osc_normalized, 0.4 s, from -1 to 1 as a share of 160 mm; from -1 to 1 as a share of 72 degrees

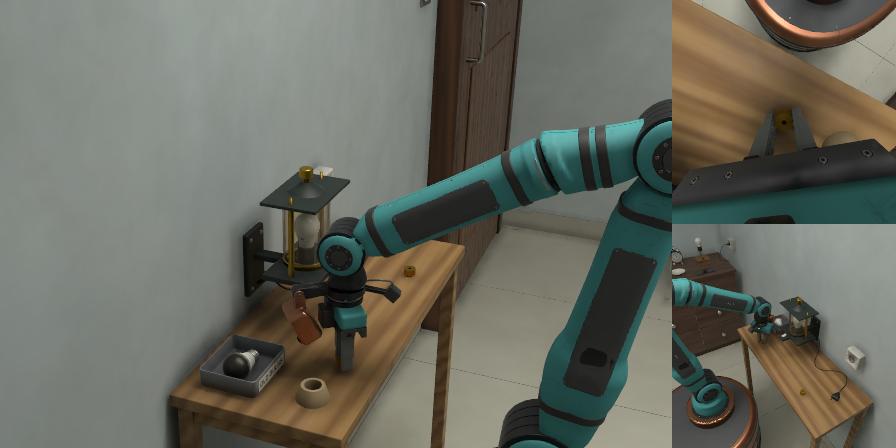R 412 -74 759, 0 0 -100, -35 94 0, 24. Camera 335 1326 1662, 6 -91 -41, -100 -7 1

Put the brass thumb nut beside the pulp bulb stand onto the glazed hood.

[0.115, -0.007, 0.583, -0.001, -0.002, 0.384, 1.00]
